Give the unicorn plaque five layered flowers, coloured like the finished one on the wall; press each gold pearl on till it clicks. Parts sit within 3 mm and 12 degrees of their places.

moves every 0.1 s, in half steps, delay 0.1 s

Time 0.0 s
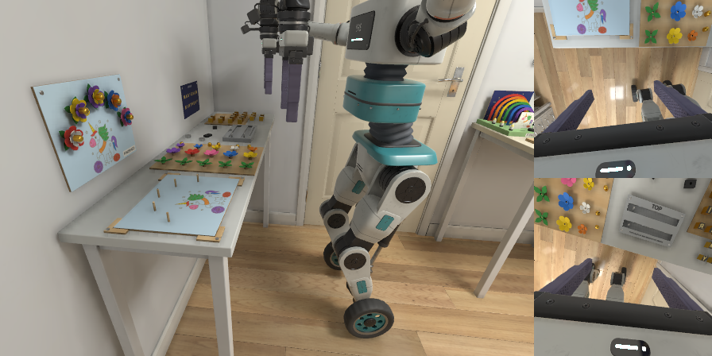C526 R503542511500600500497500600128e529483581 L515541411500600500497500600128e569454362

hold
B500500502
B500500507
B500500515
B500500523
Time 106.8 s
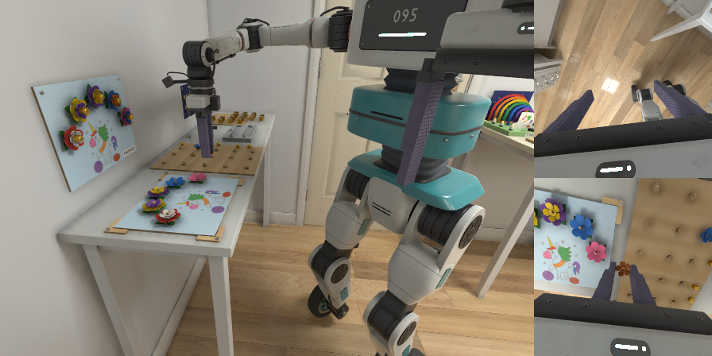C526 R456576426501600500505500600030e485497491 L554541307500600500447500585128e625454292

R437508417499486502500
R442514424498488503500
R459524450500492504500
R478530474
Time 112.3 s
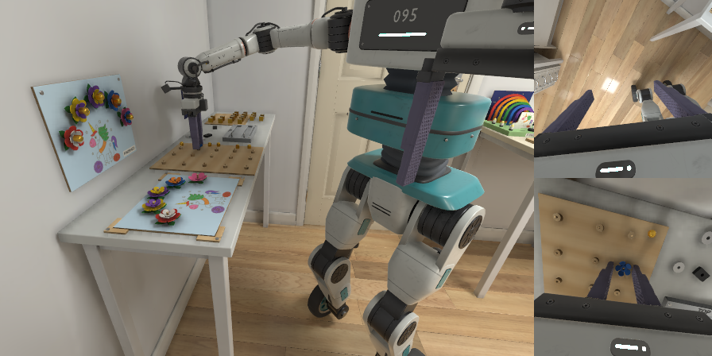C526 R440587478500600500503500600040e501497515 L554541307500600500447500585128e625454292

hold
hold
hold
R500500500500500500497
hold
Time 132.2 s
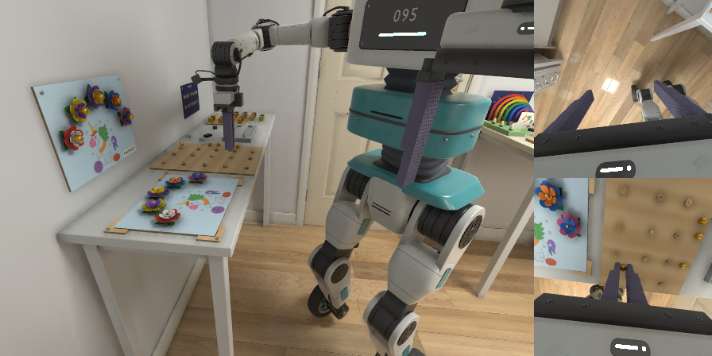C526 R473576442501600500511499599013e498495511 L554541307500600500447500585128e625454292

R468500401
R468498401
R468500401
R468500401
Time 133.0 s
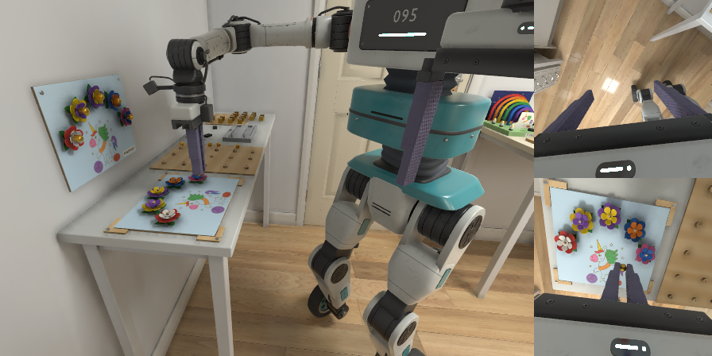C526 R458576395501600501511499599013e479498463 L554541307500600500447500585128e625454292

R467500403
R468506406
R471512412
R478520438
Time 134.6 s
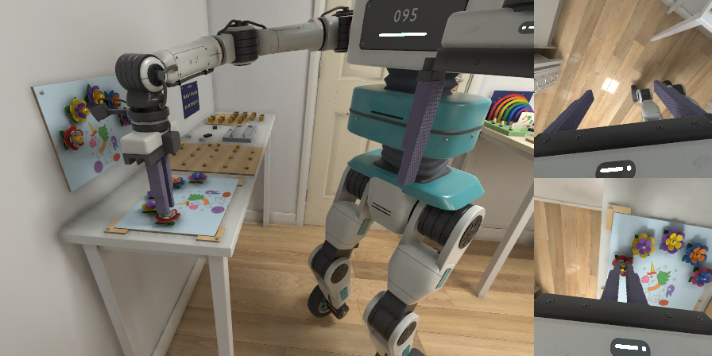C526 R449583367500600500511500599013e485503432 L554541307500600500447500585128e625454292

hold
hold
R498496499
R498486499
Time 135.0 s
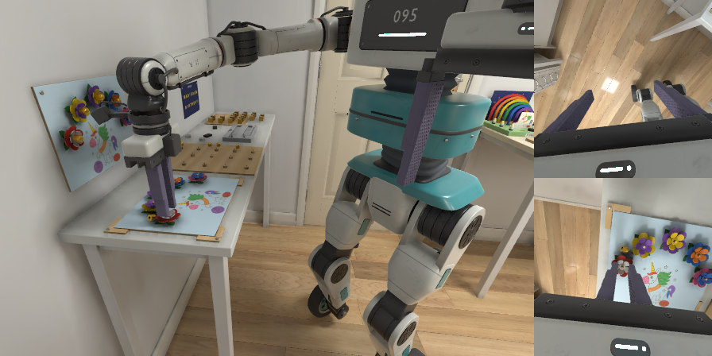C526 R449584367500600500511500599022e485504432 L554541307500600500447500585128e625454292

R500478500
R500484500
hold
R500500500
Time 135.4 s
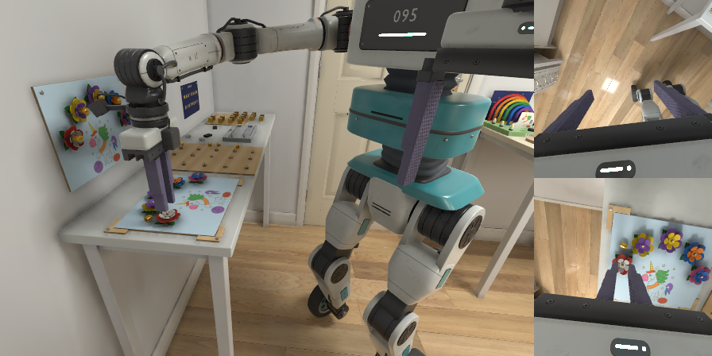C526 R449581367500600500511500599022e485502432 L554541307500600500447500585128e625454292

R500500500500500500478
hold
hold
R500500500
hold
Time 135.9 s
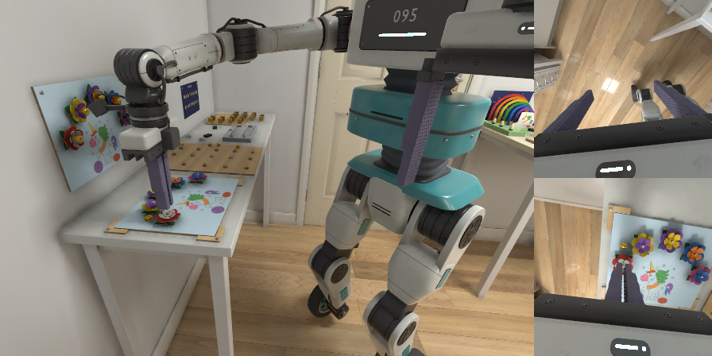C526 R449581367500600500511500599000e485502432 L554541307500600500447500585128e625454292

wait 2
R500508500
R500516500
R500520500
R500520500
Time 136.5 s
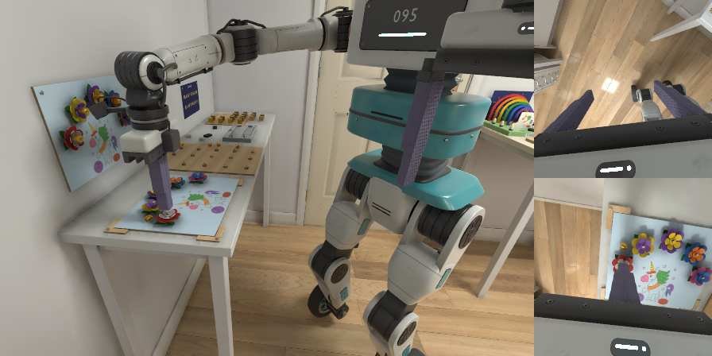C526 R449583367500600500511500599000e485503432 L554541307500600500447500585128e625454292

R500522500
R500520500
hold
hold
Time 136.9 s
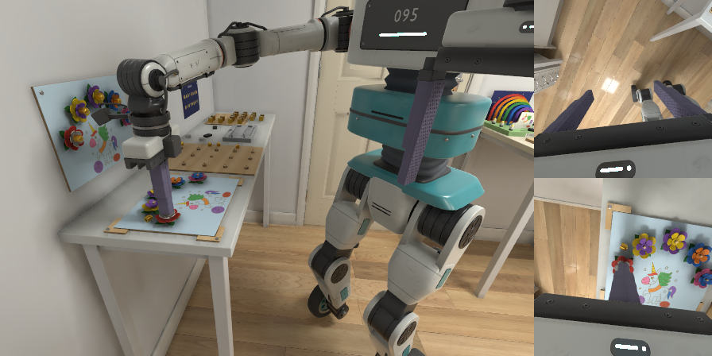C526 R449585367500600500511500599000e485504432 L555540307500600500447500585128e625454292

R500510500
R500498500
R500474500
R500448500
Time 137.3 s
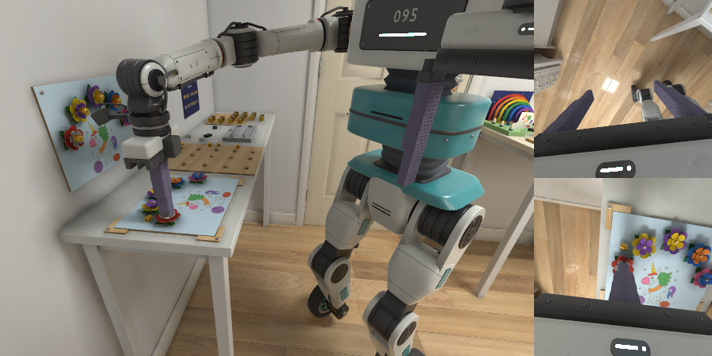C526 R449584367500600500511500599000e485503432 L554541307500600500447500585128e625454292

R500450500
R500470500
R499486502
hold
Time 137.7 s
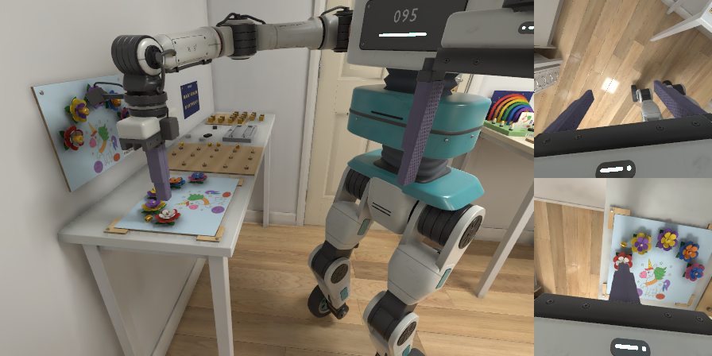C526 R449575367500600500511500599000e484499433 L554541307500600500447500585128e625454292

hold
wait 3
R501502498
hold
hold
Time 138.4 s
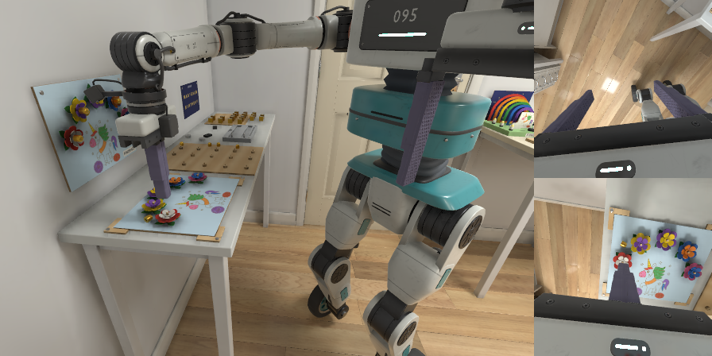C526 R449575367500600500511500599000e484499433 L554541307500600500447500585128e625454292

hold
R502500501
R505500503 B502500500
R507500504 B504500500
R508500505 B506500500
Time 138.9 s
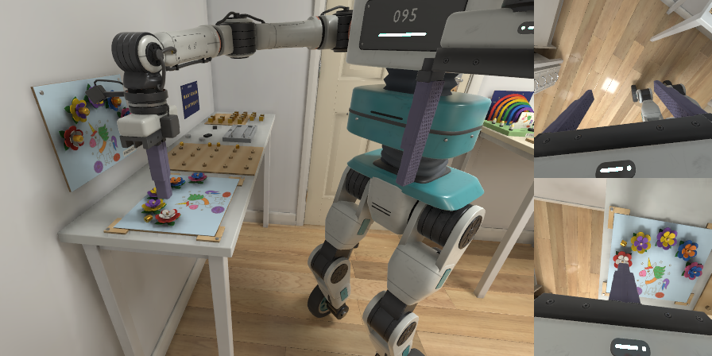C526 R450575367500600500511500599000e484499434 L554541306500600500447500585128e625454292

R513500509 B508500500
R517500511 B510500500
R519500512 B512500500
R522500514 B513500500
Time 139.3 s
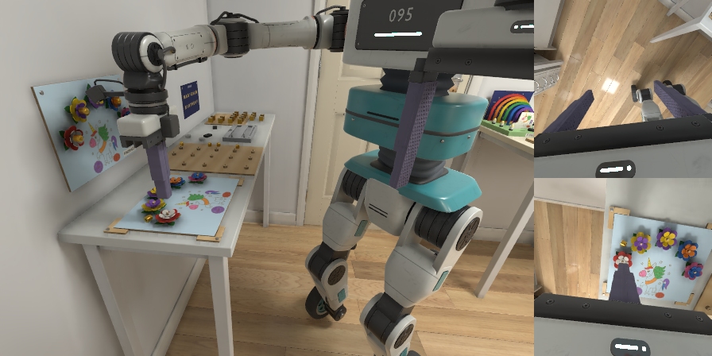C526 R449575367500600500511500599000e478499436 L550541304500600500447500585128e621454289

R524500515 B514500500
R525500516e493492522 B515500500
R525500516 B515500500
R525502516 B515500500
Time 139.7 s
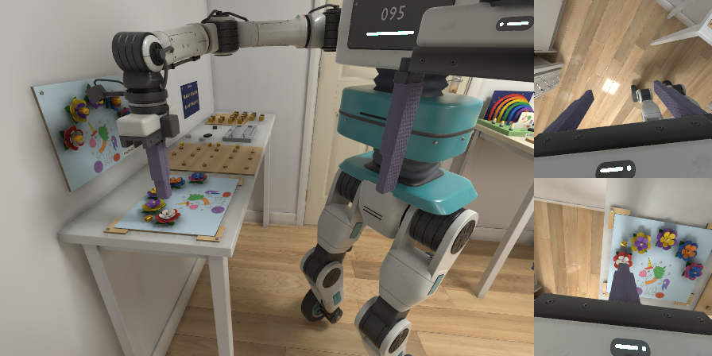C526 R449575367500600500511500599000e471497439 L544541300500600500447500585128e616453285

R527502517 B515500500
R527500517 B515500500
R524500515 B515500500
R522500514 B514500500
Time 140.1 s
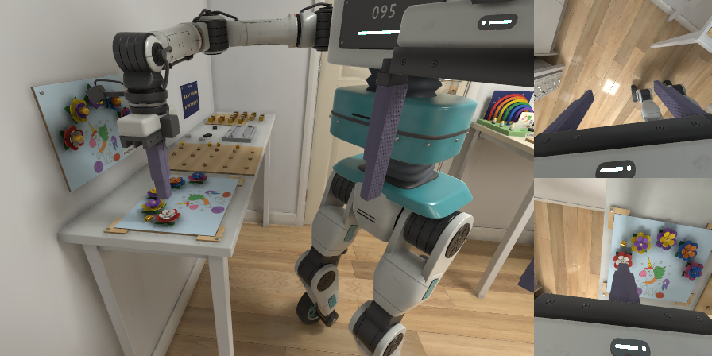C526 R449575367500600500511500599000e464497440 L539541297500600500447500585128e610454282

R522500514 B513500500
R520500513 B511500500
R517500511 B509500500
R512500508 B508500500
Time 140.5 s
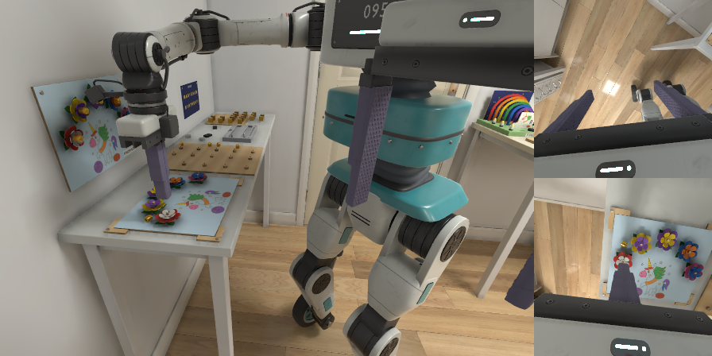C526 R449575367500600500511500599000e460497441 L535541294500600500447500585128e606454280

R508500505 B506500500
R507500504 B504500500
hold
hold
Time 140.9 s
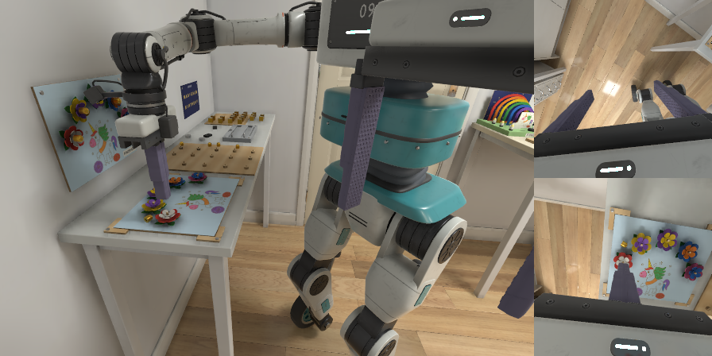C526 R449575367500600500511500599000e458497441 L533541293500600500447500585128e604454278

R496500500500488500519
R489502498499474502500
R486504496499468502500
R485502497499468502500
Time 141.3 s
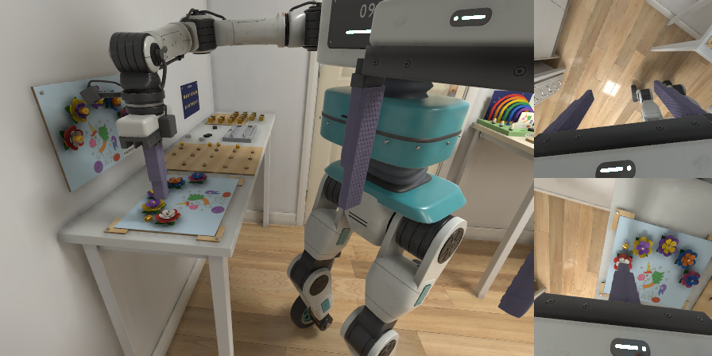C526 R448575367499600499498501600000e458497441 L533541293500600500447500585128e604454278

R488502497499466502500
R487502499499466502500
R485502497499468502500
R485502497499468502500
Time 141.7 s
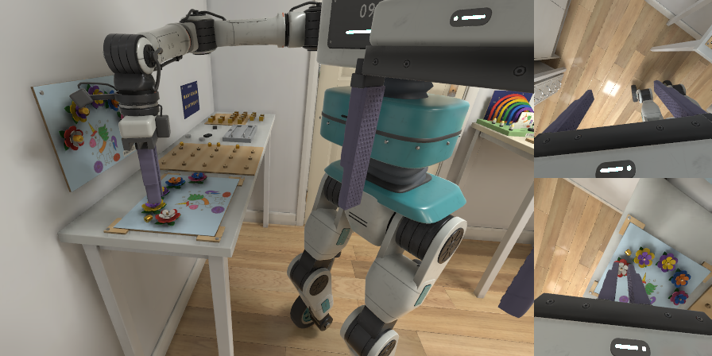C526 R444576366499600498470501595019e458498441 L533541293500600500447500585128e604454278

R488504497501466503500
R488504497501468503500
R486504496500468500500
R485504497500466500500
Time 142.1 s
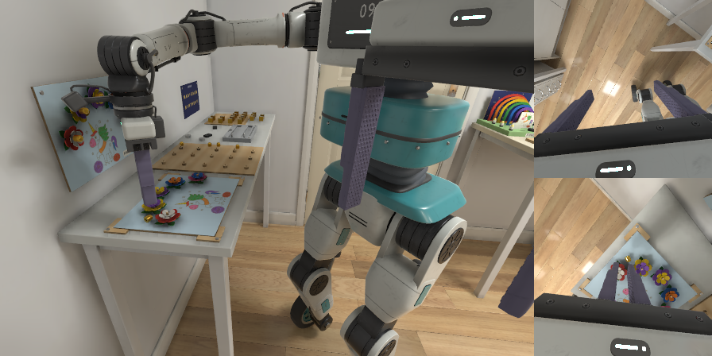C526 R442576366498600498450501586019e458498440 L533541293500600500447500585128e604454278

R488504497499466502500
R488506497499468502500
R488508497499468502500
R489508498499468502500
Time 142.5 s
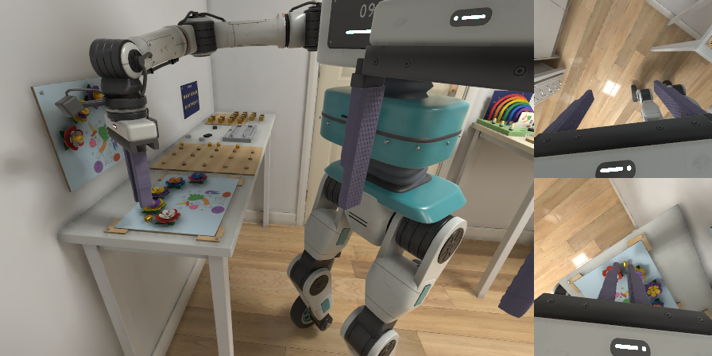C526 R439578365498600497429501571019e458499439 L533541293500600500447500585128e604454278

R491510499499468502500
R493514500499468502500
R496518500499476502500
R498518499499488502500
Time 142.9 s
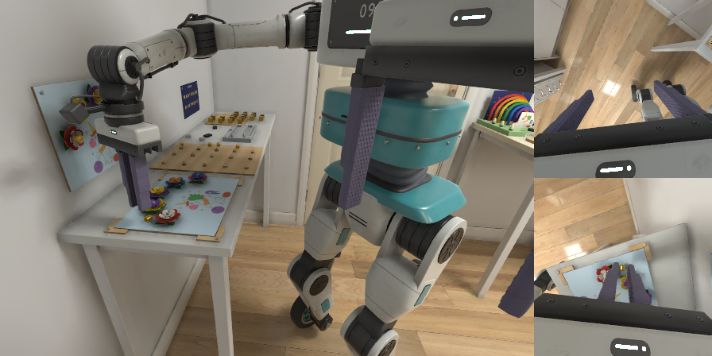C526 R437581365498600495413500550019e458500439 L533541293500600500447500585128e604454278

R500512500500496500500
hold
R500500500500500500500
hold
R500500500
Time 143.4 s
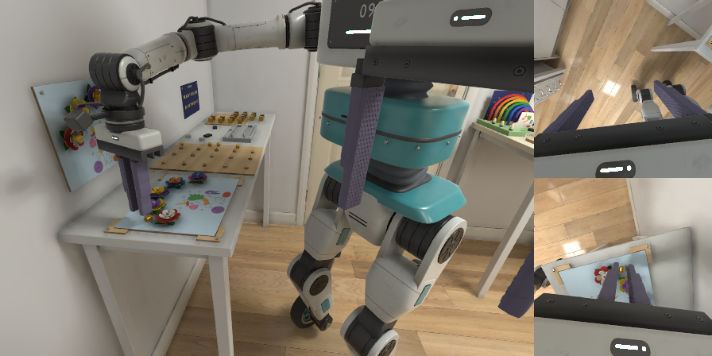C526 R437582365498600495412500548019e458501439 L533541293500600500447500585128e604454278

R500510500500498500500
R501520498500496500500
R501526498500496500500
R500526500
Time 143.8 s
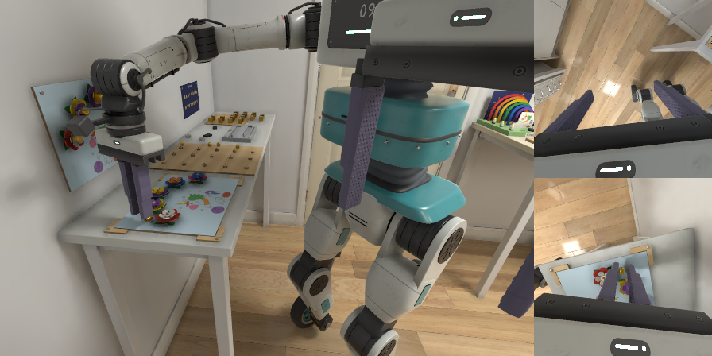C526 R437586364498600495411500546019e459503438 L533541293500600500447500585128e604454278

R500524500
R500518500
R500510500
hold
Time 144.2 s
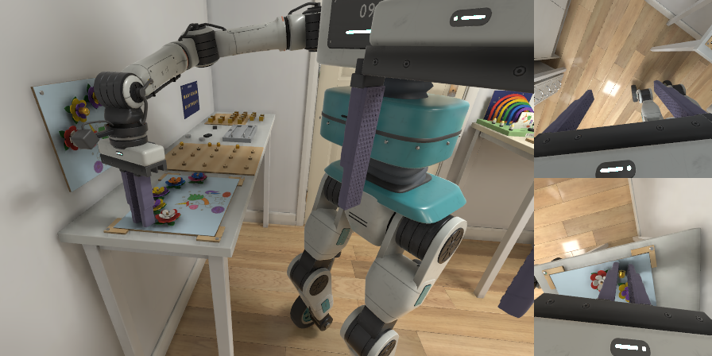C526 R437590365498600495411500546019e459505438 L533541293500600500447500585128e604454278

hold
R500500500500500500489
hold
hold
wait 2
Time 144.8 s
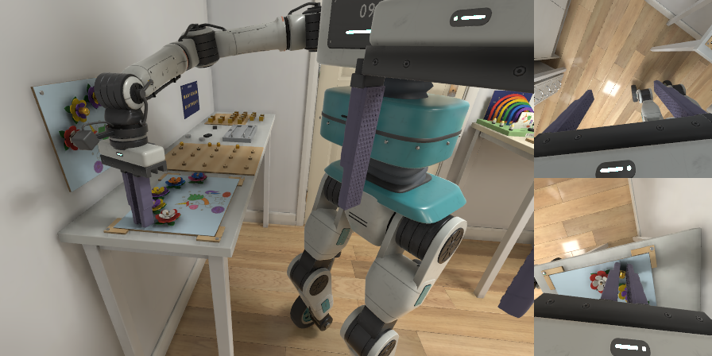C526 R437590365498600495411500546013e459505438 L533541293500600500447500585128e604454278

hold
R500496500
R500484500
R502470501
R508456505500506500500
R515452510500514500500
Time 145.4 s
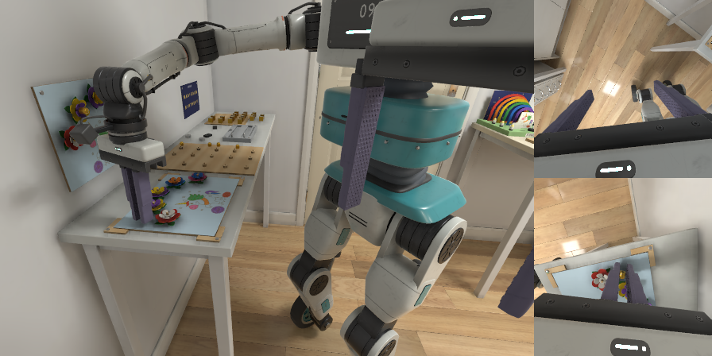C526 R437586365498600495412500547013e458502439 L533541293500600500447500585128e604454278

R519464512500522500500
R522482514501530498500
R521492516501534498500
R522496514500534500500
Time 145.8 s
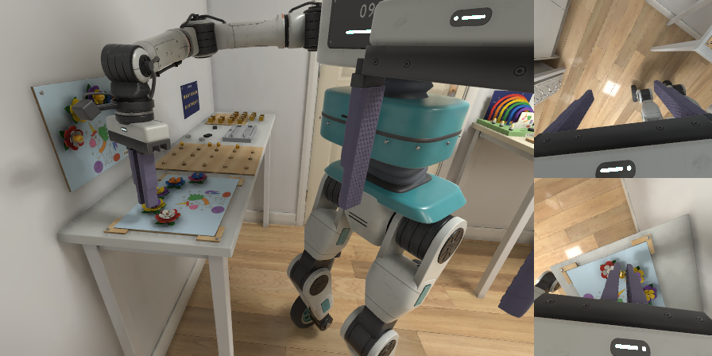C526 R441579367497600496420500560013e458499443 L533541293500600500447500585128e604454278

R524498515500534500500
R524498518501532498500e499492516
R522500517501532498500e500494512
R524500515500534500500e500496512
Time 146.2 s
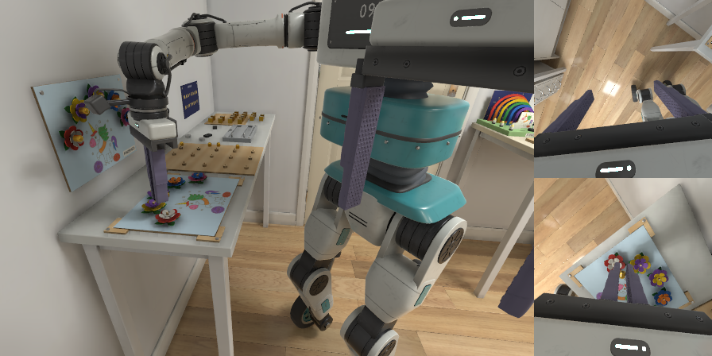C526 R446578371496600497438500578013e458498446 L533541293500600500447500585128e604454278

R524500515500534500500
R524500515500534500500
R522500517501534498500
R524500518501534498500
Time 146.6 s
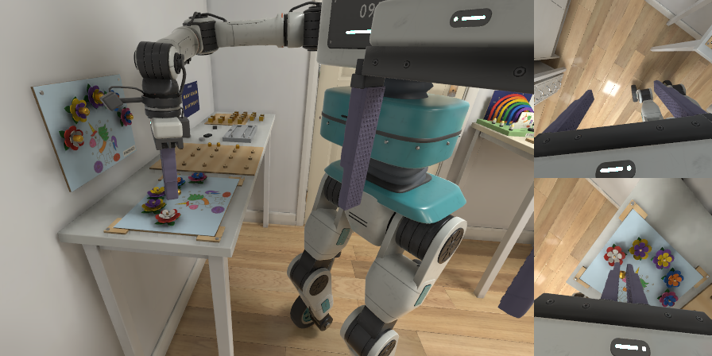C526 R452578374495600498464500593013e458498450 L533541293500600500447500585128e604454278

R524500515500534500500
R524502515500534500500
R524502515500534500500
R524504515500532500500
